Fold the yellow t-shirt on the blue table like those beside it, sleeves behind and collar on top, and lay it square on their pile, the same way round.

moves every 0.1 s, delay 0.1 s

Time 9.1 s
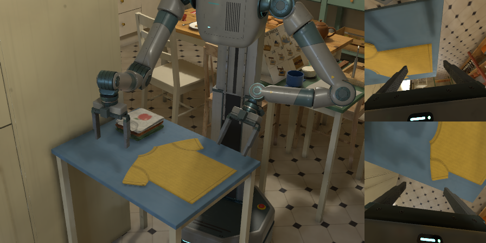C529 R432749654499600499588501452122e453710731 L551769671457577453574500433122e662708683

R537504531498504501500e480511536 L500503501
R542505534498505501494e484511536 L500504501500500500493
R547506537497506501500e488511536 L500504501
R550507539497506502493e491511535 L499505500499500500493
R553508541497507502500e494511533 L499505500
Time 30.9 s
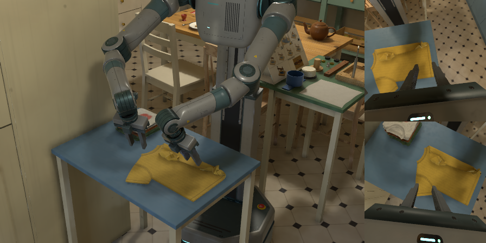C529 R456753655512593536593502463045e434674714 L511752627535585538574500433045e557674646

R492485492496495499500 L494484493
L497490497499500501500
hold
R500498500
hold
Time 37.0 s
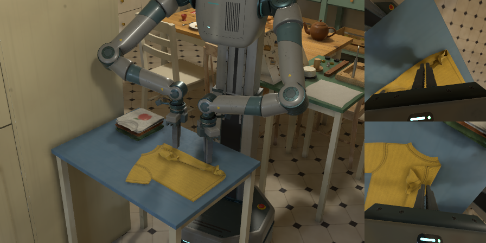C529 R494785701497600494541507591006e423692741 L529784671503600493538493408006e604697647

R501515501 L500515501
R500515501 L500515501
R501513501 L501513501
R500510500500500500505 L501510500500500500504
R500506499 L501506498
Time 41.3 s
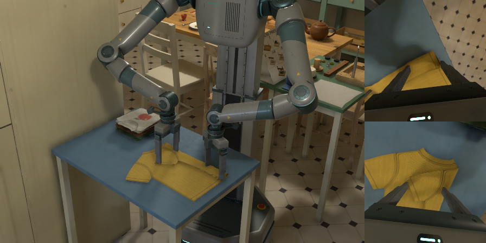C529 R485789689499600498558502581114e423691740 L535789659501600497544497410103e613694646

R496487495500496500500 L497486496500512500494
R494486493500496500490 L495486493500514500493
R491485489500495500500 L493485489500515500500
R488485486500495500489 L490485485500517500489
R484486482500494500500 L488486482501518500500e486481488
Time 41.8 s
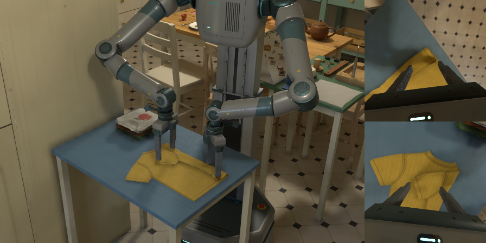C529 R482783686499600498553502584088e421687739 L533783656501600497526497404078e612690643

R481488479501494500488 L485488477501519500490
R477490474501494500500 L483490473501520500500
R476492472500493500488 L482492470500521500489
R474495469500493500500 L481494468500522500500
R473497469500493500488e502488486 L480496467500522500490
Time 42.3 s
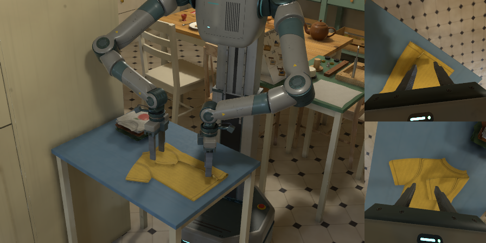C529 R473779676500600499545501589063e420681735 L526779645500600498496498400057e606682638

R473500468500493500500e504490485 L480499467500522500500
R474502469500493500489e506492485 L480502468500522500490
R475504472500493500500 L482504471500521500500
R477506474500494500491 L483506473500520500493
R481508478500494500500 L486507477500519500500
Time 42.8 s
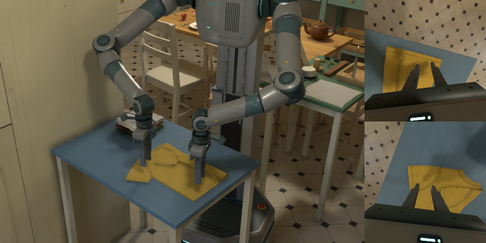C529 R461780662500600500535500594031e421677729 L517780631500600499465499407030e596678636

R485509482500494500500 L488509481500519500500
R488510486499495500500 L491510484499517500500
R491510489499495500500 L493510488499516500500
R493510493499496501500 L496510492500514501500
R496509495500496501500 L497509496500512501500
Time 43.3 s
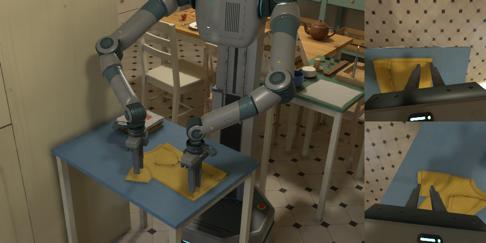C529 R455785655501600500528500596032e425678726 L512784623501600499441500419031e588679638

R498508498500497500500 L499508498500510500500
R500506499500497500500 L500506499500508500500
hold
R500501501 L500501501
hold
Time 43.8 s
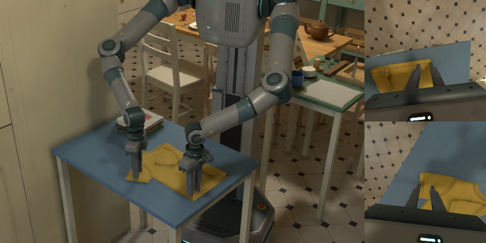C529 R454788654501600500524500597032e427680724 L512787622500600500432500427031e586680639

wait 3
R501501501 L501501501
R501503501 L501503501
R501506501 L501506501
R501507500 L501508501e492503503
R501508501 L501509501
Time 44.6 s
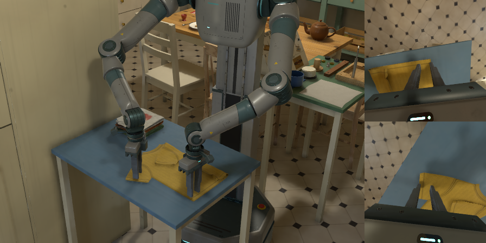C529 R454789654500600500524500597032e428681724 L512789622500600500432500427031e585681639

R500509501 L500509501
R500508501 L500508500
R501506501 L501507501
hold
R501503501500500500492 L501502501499500500493
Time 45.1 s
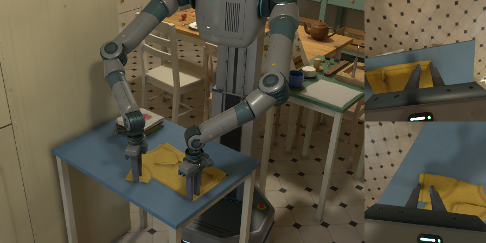C529 R454792654500600500524500597031e429683724 L511792622500600500432500427031e583683641

R501503503 L502502501
R502503504500500500490 L503502503500500500490
R502503506 L503502503
R502503507500500500494 L504502504500500500493
R502503508 L505502505
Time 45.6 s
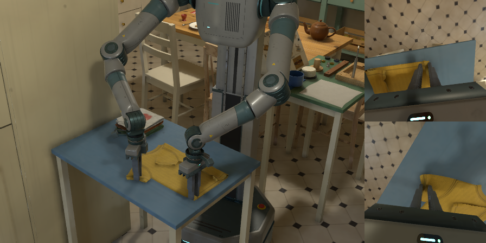C529 R454792654500600499524501597017e429683725 L512792622500600500431500427019e584683641

R501503507501500500496 L505502505500500500495
R501503508 L505502505
R501503507501500500495 L505502505500500500495
R501503507
R501503506 L504502504
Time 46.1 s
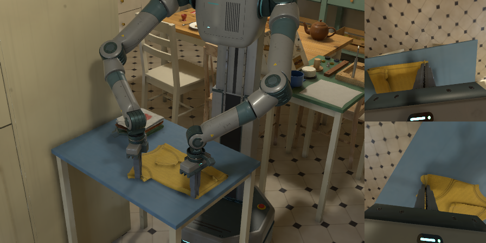C529 R455792656500600499524501597004e428683726 L513792623500600499431499427003e585683640

hold
L503502503
hold
hold
hold
R501497504499500501500 L502499502499500501500
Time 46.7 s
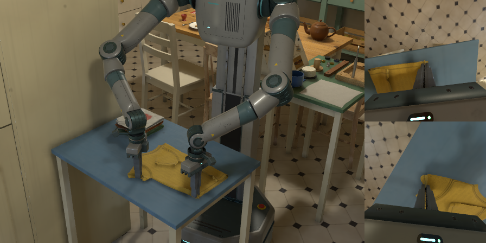C529 R455792656500600499524501597004e428683726 L513792624500600499431499427003e586683640

R501492505497500503500e494494502 L502497501497500503500
R502486505495500505500e490490504 L501495501495500505500
R504481505494500506500 L501494501493500506500
R505479506493500507500 L500493501492500507500
R507479508492500507500 L501492501491500508500
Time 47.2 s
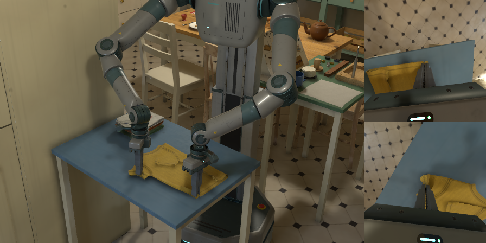C529 R456788658495600494523508597004e424680728 L514791624494600493432491428003e591682639

R508478509491500508500 L501492501491500508500
R510478511490500508500 L502492502490500509500
R512479513490500509500 L501491503490500510500
R514480516490501510500 L503491503489500510500
R516481518489501510500 L503490504488500511500
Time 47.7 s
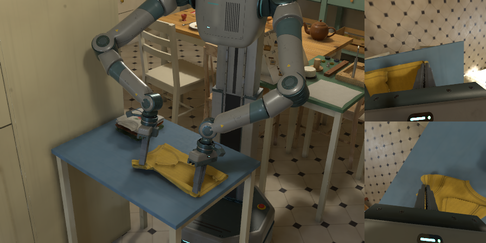C529 R459779662482596480521524595004e419678732 L514788624482596479434472430002e600682638

R518483519489500510500 L504491505488500511500
R519486521489500510500 L505491506488500511500
R520490522489500510500 L505492507488500511500
R521493523489500510500e513519500 L506494508488500511500e524515512
R521496523489500510500e516521498 L507495509489500510500
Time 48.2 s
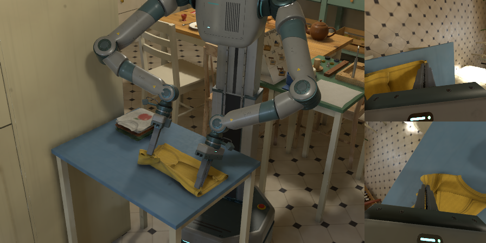C529 R467773670469588465517541589004e420682735 L516785627467587463440451437003e612687641

R521500523489500510500 L507496509489500510500
R520504522490500509500 L507497509489500509500
R519507521491500508500 L507499508490500509500
R518509520491500508500 L507500508491500508500
R517511518492500507500 L507502508491500508500
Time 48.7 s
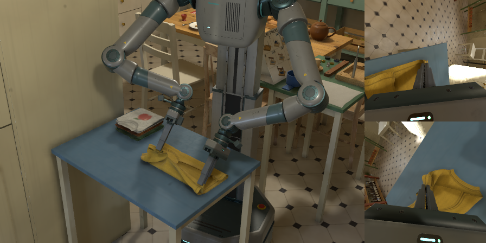C529 R476774680458577453510556582004e428693735 L519784630456575451448434446003e622694647

R515513517492500507500 L506503508492500507500
R512514514494500506500 L505504507493500506500
R510515513494500505500 L504504506494500505500
R509514510495500504500e516514501 L504504505495500504500
R507514509496500503500 L503503505496500504500
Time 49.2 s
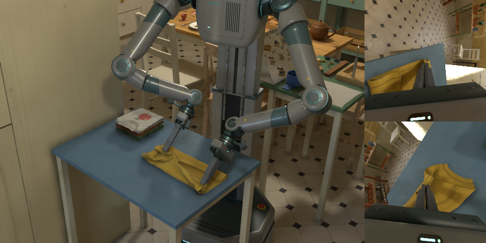C529 R482780686451568445505565576004e437703737 L521785633449565444455424453003e628701654

R506512506497500502500 L502503504497500503500
R505511506 L502502503498500502500
R502507504499500501500 L501501502
hold
hold
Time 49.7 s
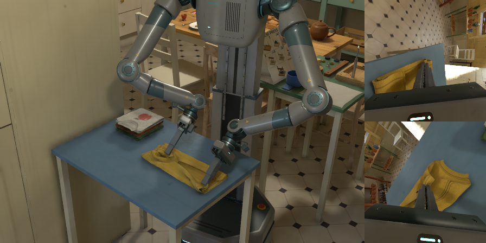C529 R484785688449564443503567574004e442707738 L522787634447562441457421456003e630704657

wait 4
R500500499
R499500498 L500500501
R497501496
R496501495 L501501501
R495502494
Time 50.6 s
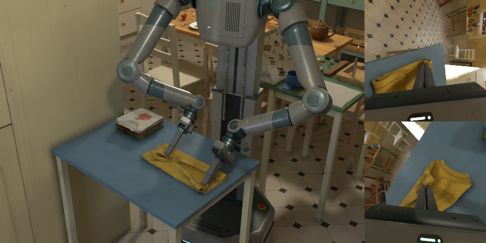C529 R484785687449564443503567574004e442708738 L522787634447562441457421456003e630704657

R495502493 L501500502
R495501493 L500500502
R495501494 L500500502
R496501495 L500500501
R497501496 L500500501
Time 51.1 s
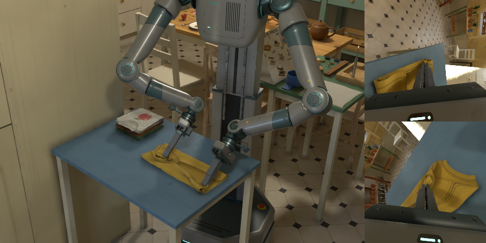C529 R482786684449565443503567574004e441707737 L522787634447562441457421456003e630704658

hold
hold
hold
R503499503 L501499502
R506498505 L502499502
R509498508 L502498503
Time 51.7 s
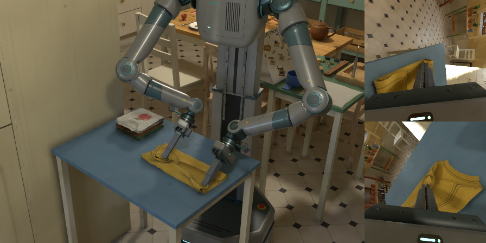C529 R481787683449564443503567574004e441706737 L522788634447562441457421456003e630704658

R509497509500500500510 L502498503499500500510
R507497509500500500506 L502497503499500500508
R506497508500500500507 L502497503500500500507
R504497506 L501496502
R504496506500500500504e502500497 L502495503500500500504
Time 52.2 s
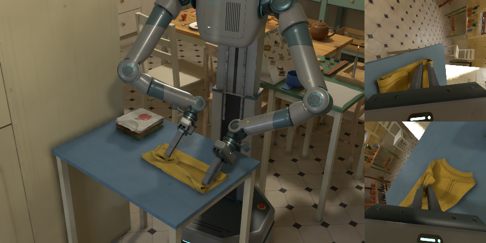C529 R484786686449565443503567574020e442708738 L523787635447561441457421456020e631704658

R505494506e502499497 L503493504
R506492508e502500497 L505492507
R506490508501503498500 L505491508500503497500
R505490508502505495497 L504490509501506494500
R503489506503506493500 L502489507502509492500
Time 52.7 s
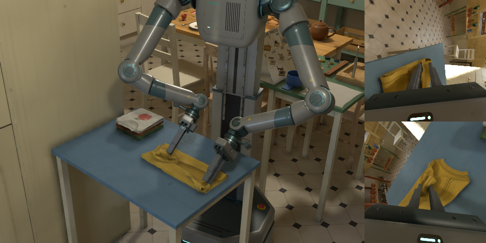C529 R486784688449565444504567574024e443708737 L525785637447562442456422456024e633703658

R501490506504507492500 L501489508503510490496
R499489504505508491500 L499489507503512489500e493473476
R498489504505509490497 L497489508504513488500
R496489502506509489500 L495488508504513488500
R495489501506510489500 L493489508504513487497
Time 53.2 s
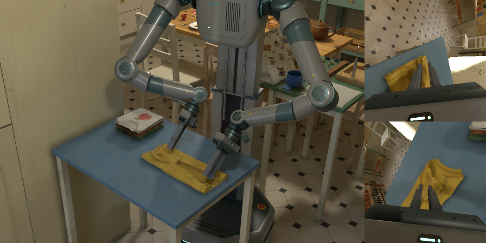C529 R487779690452574454520561577018e440707739 L525780639449571452439430462020e632694649

R492490499506510488500 L490489508504514486500
R490491497506511488496 L488490507504515485500
R487492495506511487500 L486491506504516484500
R487492494507511487500 L485492506505516484496
R486494493507511487500 L484492505505516484500
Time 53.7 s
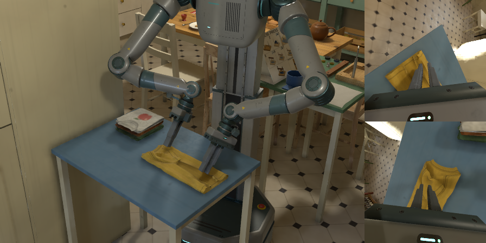C529 R484775689460586468542548577014e433703742 L521776642456583466419447473017e621681639

R485495493507511487496 L483493505505516484500
R485497492507511487500 L483495505505516484500
R485498492506512487500 L484497504505516484497
R486499492506512487500e486487505 L485499503504516484500e446467492
R487501492506511487500 L486500502504516485500e446471496
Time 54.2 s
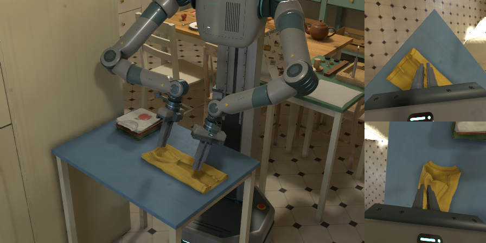C529 R477774686474595483562530573010e426697745 L514774644471594481405469492009e601667631

R489502492506510487500 L487501502504515485500
R491504494506510488503 L490503502504514486500
R493505495506510489500 L492504502504513487500
R494506497506509489497 L494505502504513488503
R497506498505509490500 L496506502503512488503
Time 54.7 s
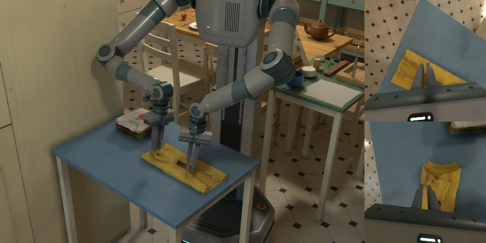C529 R472775683490599495577511563013e422694747 L508776644489599492401490513009e581657631

R498507499504508491500 L498506502503512489500
R500507499504507492500 L500506502503511490496
R501506500503506492500 L501506502502509491500
R502504500502504495500 L501505502501506494500
hold
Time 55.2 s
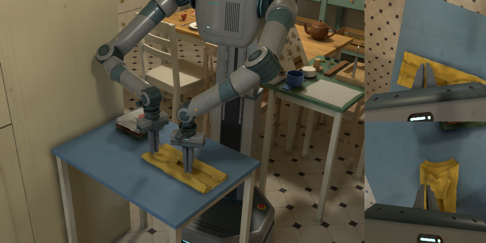C529 R471779682504600503584495554007e421695749 L507779645504600497405505529007e570658635

hold
R501499501500501500500
hold
hold
hold
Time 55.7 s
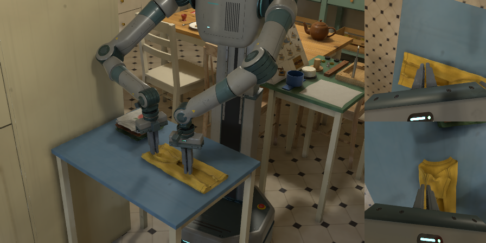C529 R471779682506600503585493552007e421695749 L507780645507600497405507532007e568659636

R503499504 L502499500501501500500
R505498508500500501500 L503499499501501500503
R508498513499500502500 L504499498501502500500
R509498517499501502500 L504499498501502500500
R509501519498502503500 L505499498501503500500
R509503519498502503500 L505499497501504500504
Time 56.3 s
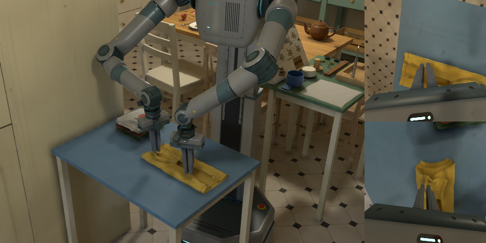C529 R473779685505600502586495552007e421696751 L508780644507600498406507534009e569659635

R509507518498502503500 L506499497502504500500
R509511516498502503500 L506499496502504500503
R507515513498502504500 L507500496502504500500
R506517511 L507500496502505500503
R504518508499502503500 L508500496503506499500
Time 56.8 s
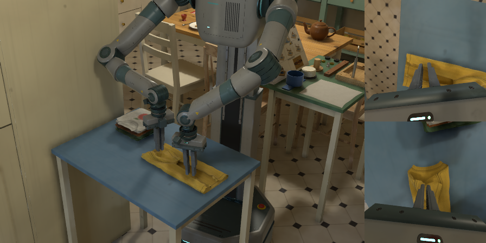C529 R476783692500600499587500549007e422699756 L510780643507600500408506539016e571659634

R502518505499502503500 L508499496503506499504
R501517503 L508499496503506500500
R501514502499501502503 L508499495502506500503
R499508500 L509500495503506500500
R498504499499500501513 L509500495503506499503
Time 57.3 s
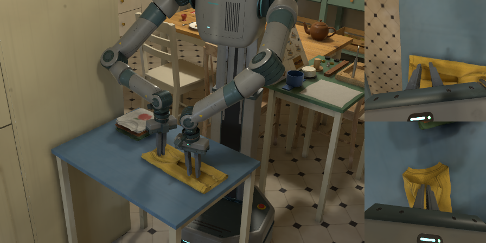C529 R477790694496600498588504547007e425703757 L513780640508600504412505547026e574659634

R495500498 L509500495503506499500e504499499
R494500497500500500512 L508499495503506500503
R492500496 L508499495502506500500
R492500496500500499513 L508499495502506500503
R491500496 L508500495502506499500
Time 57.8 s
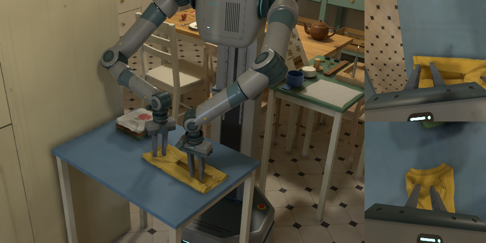C529 R475791693496600498588504547032e424703757 L516780638509599507417503555032e576659633

R491500497500500499514 L508500495503505499500
R491500496e497493496 L507500496503505500500
R491500496501500499512e497494495 L507499497502505500500
R491500496e498495495 L506499497502505500500
R493501497501500500510 L506499497502504500500
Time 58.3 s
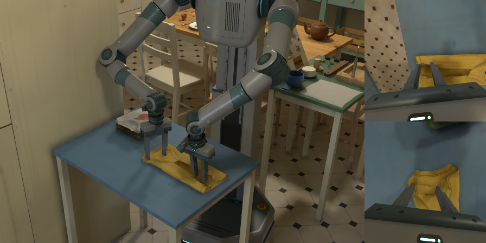C529 R472791691498600498588503547071e423701757 L519780636510599510422502562035e578660632

R493500497 L505499497502503500500
R495500498500500500504 L504499498501503500500
R496500499 L504499498
L503499499501502500500
R499500500
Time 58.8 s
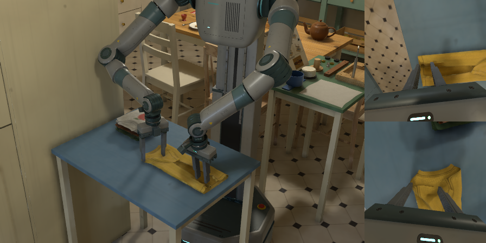C529 R469791690499600499588501547085e422700757 L521780634511599512425500566035e580660632

hold
hold
hold
R500496500
R500492500500500501497
R501490501499502501500 L501500501
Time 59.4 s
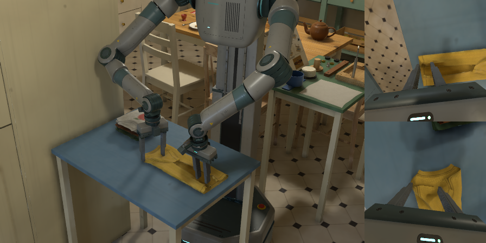C529 R469791690499600499588501547085e422700757 L521780634511599513426500567035e580660632

R503490502499504500497
R506490504499507500500 L501500501
R509489504499509500497 L501500501
R513487503498510500500
R517487501498511500496 L501501500
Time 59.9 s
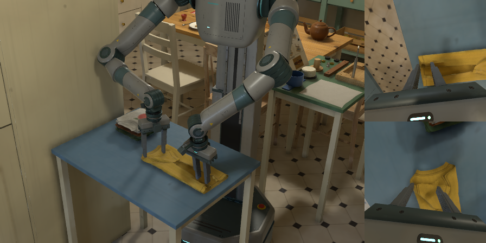C529 R471787691499600498592502539076e421700758 L521781634511599513426500567035e580661632

R522487499498513500500
R527487496498515500495 L501501501
R533487493498516500500 L501501501
R537488490498517500494 L501501501
R543490486497518500500 L501501501
